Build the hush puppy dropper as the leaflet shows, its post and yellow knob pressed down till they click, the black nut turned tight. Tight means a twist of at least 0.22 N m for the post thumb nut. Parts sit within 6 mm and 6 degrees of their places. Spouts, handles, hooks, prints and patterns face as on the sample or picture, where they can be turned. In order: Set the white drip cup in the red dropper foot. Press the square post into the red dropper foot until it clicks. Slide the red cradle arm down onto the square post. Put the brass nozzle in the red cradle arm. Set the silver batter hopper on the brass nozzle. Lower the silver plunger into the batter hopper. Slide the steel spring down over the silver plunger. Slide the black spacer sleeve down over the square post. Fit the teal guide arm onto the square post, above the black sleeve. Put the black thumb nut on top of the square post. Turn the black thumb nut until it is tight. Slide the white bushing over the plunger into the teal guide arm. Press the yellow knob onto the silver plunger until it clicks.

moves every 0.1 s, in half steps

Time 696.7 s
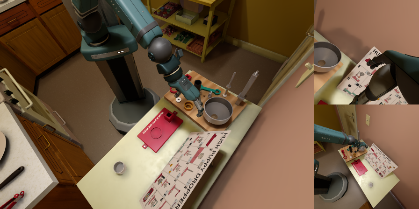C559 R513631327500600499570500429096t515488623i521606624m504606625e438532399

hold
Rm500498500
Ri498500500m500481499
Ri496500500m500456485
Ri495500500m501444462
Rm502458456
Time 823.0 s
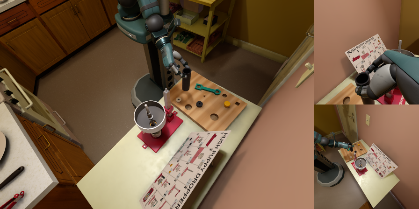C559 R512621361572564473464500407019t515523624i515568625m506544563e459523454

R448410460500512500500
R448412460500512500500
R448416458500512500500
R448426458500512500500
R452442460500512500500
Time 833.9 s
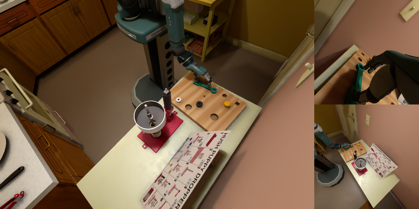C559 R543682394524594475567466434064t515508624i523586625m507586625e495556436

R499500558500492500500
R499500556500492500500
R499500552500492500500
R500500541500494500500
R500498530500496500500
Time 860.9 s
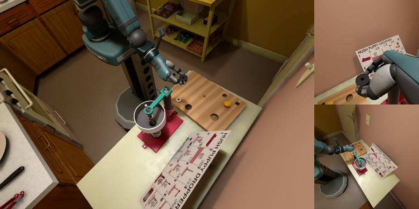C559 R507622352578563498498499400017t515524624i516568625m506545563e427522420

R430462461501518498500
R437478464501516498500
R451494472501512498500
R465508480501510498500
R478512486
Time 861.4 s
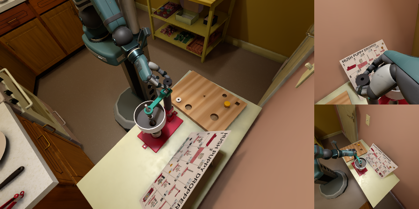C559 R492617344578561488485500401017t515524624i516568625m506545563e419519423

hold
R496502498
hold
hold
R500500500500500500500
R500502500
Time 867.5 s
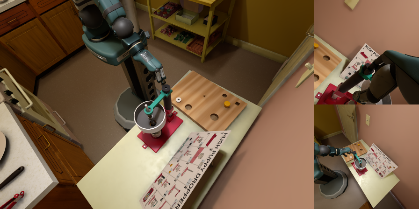C559 R486625354515597482563477426033t515511624i516573625m506544574e417517428

Ri501511501
Ri500512500
Ri499513500
R502500496500500500500i498513499
R502500494i498513499
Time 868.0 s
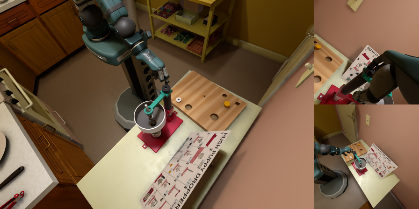C559 R487625354514597483564478427036t515511624i518579626m506544574e417518428

R510498491i498512499
R519498486501500498500i497511499
R515498480
R507498475500502500500i497505499
R495500472500504500500i497501500
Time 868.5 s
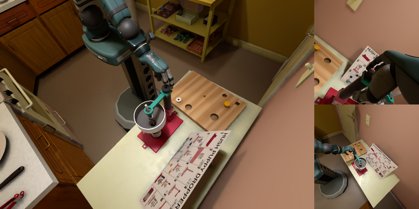C559 R490625351514598483565478427042t515510624i516591625m506544574e420519425

R484500471498508499500i498499500
R474500475499508497500i499496501
R468500484500508500500i499493501
R469500495500506500500i500491501
R472500505500504500500i501490500
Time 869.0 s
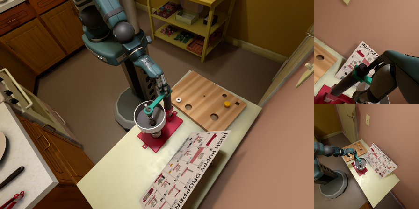C559 R485625346514597482560477423042t515510624i513590625m506544574e418519424

R480500515i501491500
R490500522500498500500i502492500
R503500528500496500500i502493500
R516500529500492500500
R527502527499490502500i503499501
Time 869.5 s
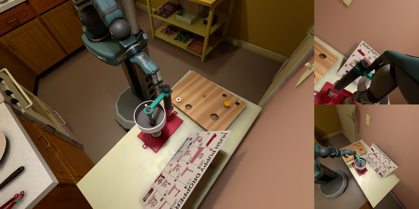C559 R482625351515597482561477424035t515511624i514576625m506544574e416517428

R537504520499490502500
R536504507i502508501
R533502495502496501500i501510501
R523502486i500513501
R514502478500502500500i499514500
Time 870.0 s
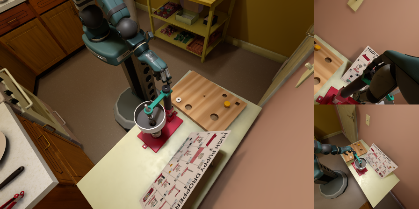C559 R490626352514597483565478427036t515511624i518578626m506544574e419518426

R499500473500504500500i499511499
R487498470500506500500
R475498472501508498500
R468498479499510497500i498498500
R468498493i497494500
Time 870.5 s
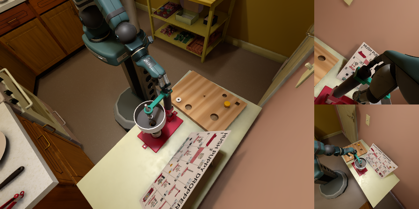C559 R486626346514597483561478424043t515510624i517593625m506544574e419519424

R470498504500504500500i497492500
R478498515i498491500
R489498521500498500500i499491501
R501500527500496500500i500492501
R513500530500494500500i502493501
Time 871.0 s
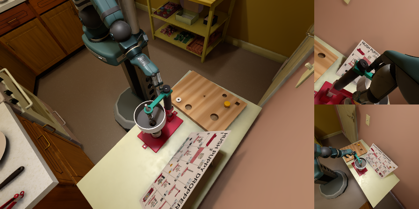C559 R481626349514597482560478423039t515510624i512584625m506544574e417518427

R525500528500492500500
R537502525499490502500i502498500
R533504514499492502500i502504500
R516504503i501508500
Ri501510501
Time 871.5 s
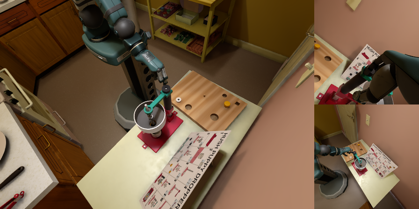C559 R486626354515597483564477426033t515511624i516574625m506544574e417518428

R504500500i500512501
Ri500513500
Ri500514500
Ri500515500
Ri499516500
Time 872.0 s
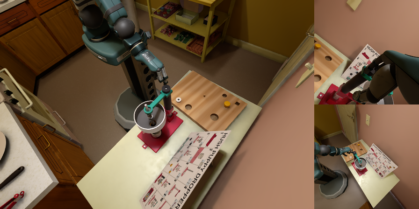C559 R486626354514597483564478426035t515511624i516576625m506544574e417518428

Ri499517499
Ri498517499
Ri497518498
hold
R501498492i496517498
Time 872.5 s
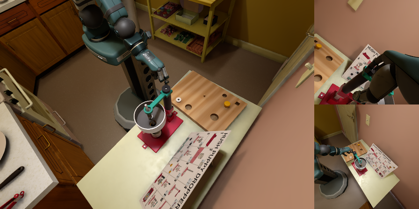C559 R486626355514598483564478427037t515511624i517581625m506544574e417518428

Ri496517498
Ri495517498
hold
hold
Ri494515497
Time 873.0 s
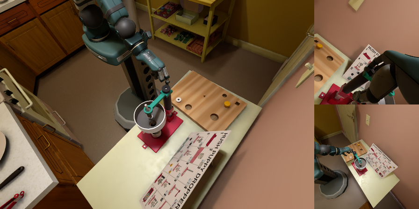C559 R487626355514598483565478427039t515510624i517585626m506544574e418518428

Ri494514497
hold
R499494487i494512498
R509496484499502497500i494512498
R517496481499500497500i493511498
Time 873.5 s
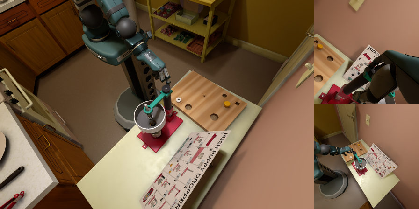C559 R488626355514598484565478427040t515510624i515586625m506544574e418518427

R513498475
R507498473i496506499
R500498480i497502499
R497498492501502498500i499498500
Ri502492501
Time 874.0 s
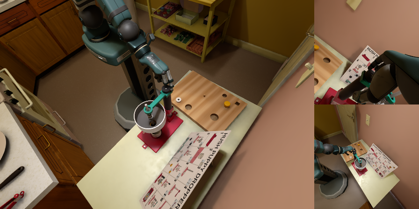C559 R490626351515597483565478427044t515510624i511594624m506544574e420519425

R498500499i503490501
Ri503488501
R497500501500500500500i503488501
Ri502488501
Ri501488500
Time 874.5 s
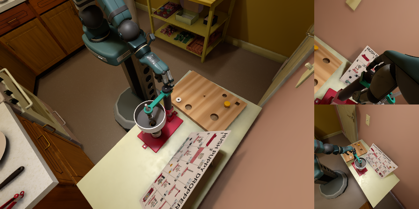C559 R491626350515597483564477427041t515510624i516588625m506544574e420519425

Ri500489500
Ri500489500
hold
hold
Ri499491500
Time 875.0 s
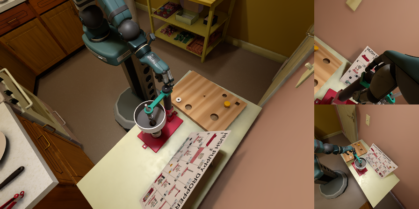C559 R491626351515597483564477427038t515511624i516583626m506544574e420519425

hold
hold
R506502496
R522502490500498500500i499492499
R516502472500502500500i499495499
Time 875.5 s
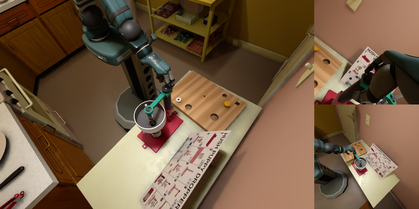C559 R493626350515597483565477428035t515511624i515576626m506544574e422520424

R497500451500508500500i499503500
R476500470500508500500i500507500
R463500515i500507500
R470498528
R484498513
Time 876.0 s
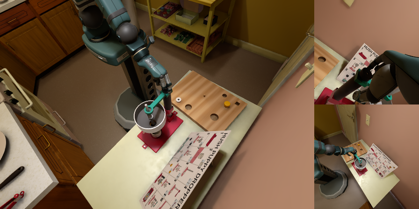C559 R489626347514597482562477425042t515511624i515590625m506544574e420519423

R489498500500502500500
R487498499i501490500
R485498500500502500500i501489500
R486498498500502500500i500487500
R487498501i500486500
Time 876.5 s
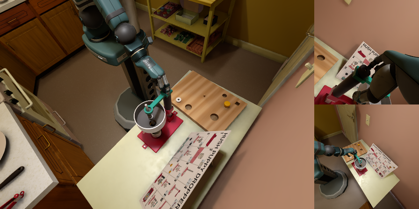C559 R486626346514598483561478424042t515510624i515590625m506544574e420519423

R488498502500502500500i500486500
R492498503i501486500
R496498505i502486500
R505498489498500499500
R516500468498502499500i502488500
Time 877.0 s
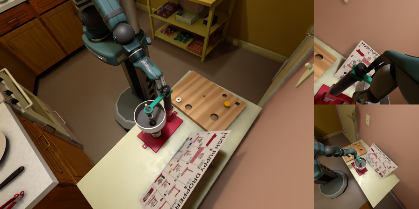C559 R485626344514597482560478423037t515510624i515580625m506544574e419519423

R531500474500498500500
R539500500500494500500i500503500
R519498526500494500500i499509500
R484498541i499509500
R475498533
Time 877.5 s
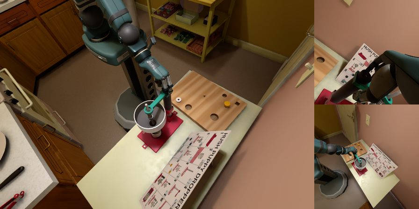C559 R489626345514598483562478425038t515511624i515583625m506544574e421520423

R485500513i500500501
R490500502i500493500
R487498499498502499500i500490500
R486500498i500488500
R486498498500502500500i500486500
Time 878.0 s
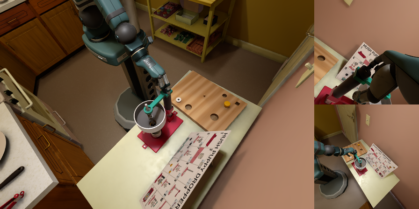C559 R487626346514597482561477424042t515510624i515591625m506544574e420519424

R487498501i500486500
R488498502500502500500i501485500
R490500502i501485500
R494500504i502485500
hold
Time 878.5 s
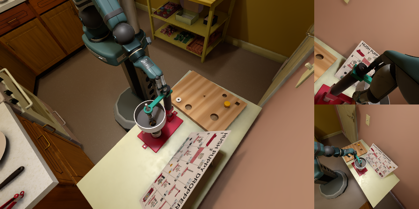C559 R485626345514597482560478423039t515510624i514585625m506544574e419519424

R498500506500500500500i502487499
hold
Ri503488499
hold
R502500505i503490500
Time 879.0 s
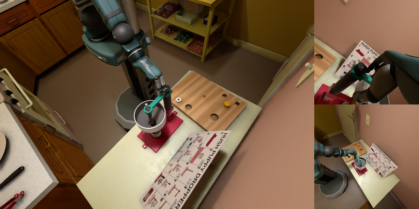C559 R484626345514597482560477423037t515511624i514581625m506544574e419519424

R510500491500500500500i503491500
R520500469
R533502475500498500500i502496500
R542502499500494500500i500503500
R519498526500494500500i499508500
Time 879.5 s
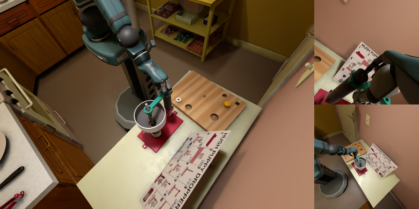C559 R491626341514597483561478424033t515511624i517574625m506544574e423521420

R484498541i498509500
R475498533
R485500513i499500500
R490498502i500493500
R489498500500502500500i500490500
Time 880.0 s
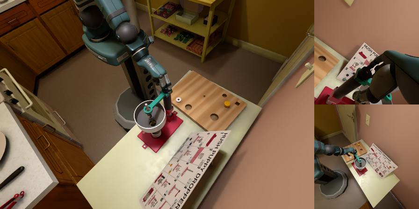C559 R488626346514598483562478425042t515510624i515591625m506544574e420519424

R486498498i500488500
R486498498i499486500
R485498500500502500500i499485500
R487498501i500484500
R490500502498502499500i501484500
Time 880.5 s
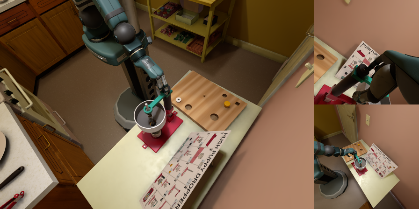C559 R485626345513598483561478424041t515510624i513587625m506544574e419519424

R493500501i502485500
R503500488500502500500i502486500
R514500467
R529502473500500500500i502492500
R540500498500494500500i501503500
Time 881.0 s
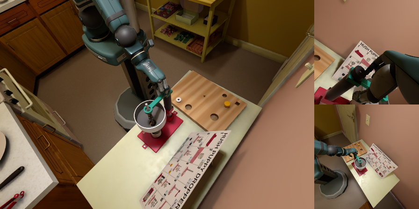C559 R488626341514597482560478423033t515511624i515573625m506544574e422521420

R519498526500494500500i500509500
R484498541i499510500
R475498533
R485500513
R490500502i500493500
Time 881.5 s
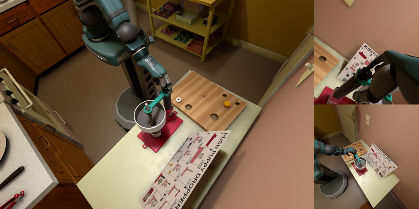C559 R488626347514598483562478425042t515511624i515591625m506544574e420519424

R487498499500502500500i500490500
R486498498i500488500
R485498495500504500500i500486500
R484498497i500485500
R485498500i500484500
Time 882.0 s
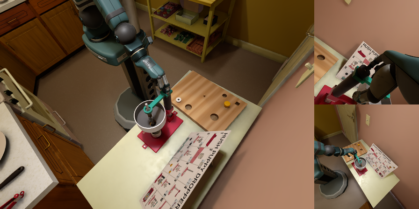C559 R486626346513598483561478424042t515510624i516590625m506544574e419519424

R488498502498502499500i499483500
R488498502i499481500
Ri499481500
Ri501483499
Ri502484499
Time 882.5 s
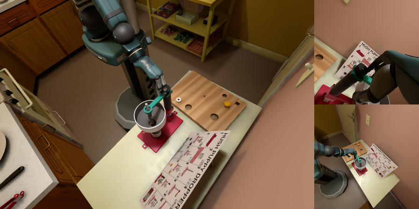C559 R485626345514597482560477423039t515510624i513584625m506544574e419519424

hold
hold
R504502491
R514502469500502500500i502485499
R526502474500500500500i502489499
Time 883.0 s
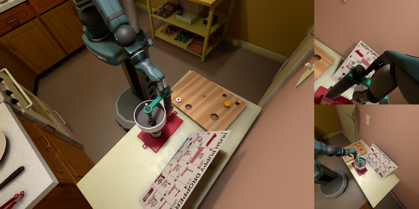C559 R487626341514597482560477423032t515511624i515571625m506544574e421520421

R540500498500494500500i501500500
R533498510500490504500i500511501
R514496508499490508500i499513501
R506496502498486514500
R504496502498482521500
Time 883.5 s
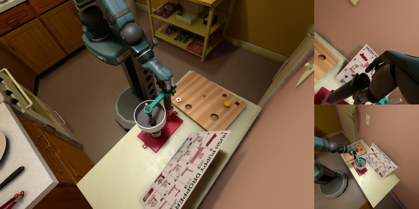C559 R492626342507598482569483430038t515511624i515582625m506544574e423521420

R503496503497480523500i500502500
R500494504496478524500
R500494504499478523500
R501496503498480519500
R502496501498484514500
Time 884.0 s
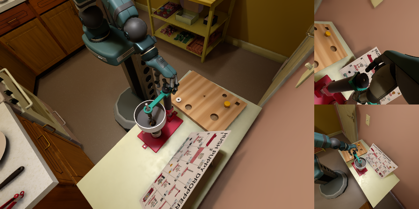C559 R492624343490597479584497445038t515510624i515583625m506544574e424521420

R501498503500490511500
R499498502499494506500
hold
hold
Rt500503500i500498500
Rt500506500i500495500
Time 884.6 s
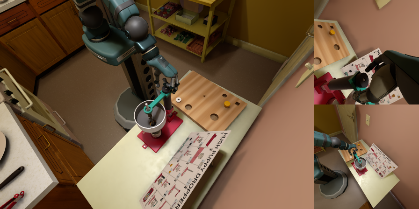C559 R492624343487597479586500449037t515512624i515582625m506544574e424521420

hold
Rt500504500i500495500
Rt500504500i500495500
Ri500495500
Rt500503500i500495500
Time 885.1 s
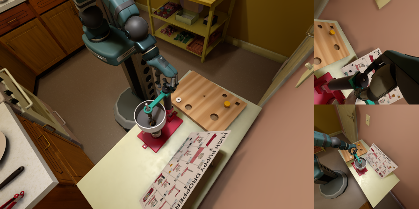C559 R492624343487597479586500449026t515518624i515574626m506544574e424521420

Rt500503500i500495500
Rt500504500i500495500
Rt500504500i500495500
R500500500t500504500i500499500
Rt500504500
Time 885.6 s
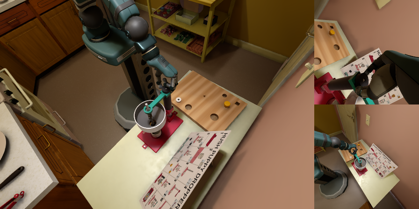C559 R492624343487597479586500449020t515523624i515571626m506544574e424522420

Rt500504500
Rt500501500i500495499
Rt501512497i502484496m500500498
Rt502523493i504473491m500500497
Rt502528490i504470489m500500497
Rm500500497
Rt502528490m500500497
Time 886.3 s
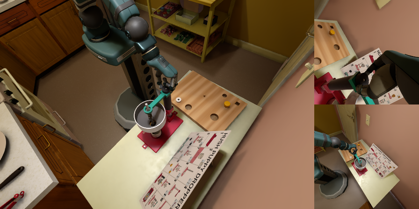C559 R492624343487597479586500449016t516526624i514569625m507544571e424522420

Rm500500497
Rm500500497
hold
R500498500503504499500i505470489m500500497
R500498500506508496500
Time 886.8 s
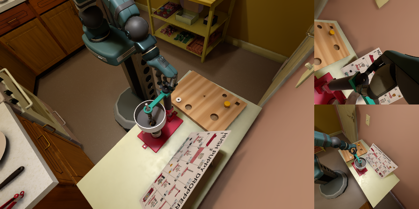C559 R492624343488597481585500447016t515526624i514568625m507544566e425522420

R498500499507514494500m500500497
R499500497510518491500
R497500497512520492500
R497500497513522490500i505471489m500501499
R497500497511520490500
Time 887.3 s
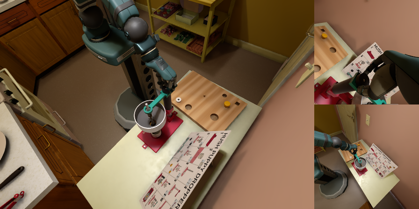C559 R492624343494599492574500433016t512526624i519568625m507544563e425522419

R496500498509518493500
R498500499507512494500t508528491
R500500500504510495500
R499500502t510528490
hold
